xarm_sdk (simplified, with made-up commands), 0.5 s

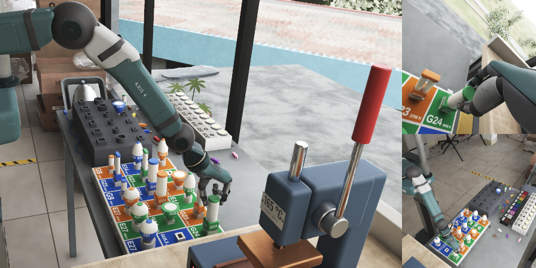R 214 674 139, 0 0 -100, 25 97 0, 16, tips 14 25 124, 15 67 125, 7 45 63. Base. Camera 1030 181 787, -80 42 -42, 42 90 10
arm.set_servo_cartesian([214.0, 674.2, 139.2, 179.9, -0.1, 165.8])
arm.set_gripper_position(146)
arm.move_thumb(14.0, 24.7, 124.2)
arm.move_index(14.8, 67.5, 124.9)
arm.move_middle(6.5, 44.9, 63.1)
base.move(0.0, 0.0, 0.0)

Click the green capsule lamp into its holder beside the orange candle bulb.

arm.set_servo_cartesian([204.1, 668.7, 175.6, 179.9, 0.0, 166.6])
arm.set_gripper_position(248)
arm.move_thumb(15.2, 17.0, 124.1)
arm.move_index(14.8, 75.4, 124.9)
arm.move_middle(6.5, 44.2, 71.0)
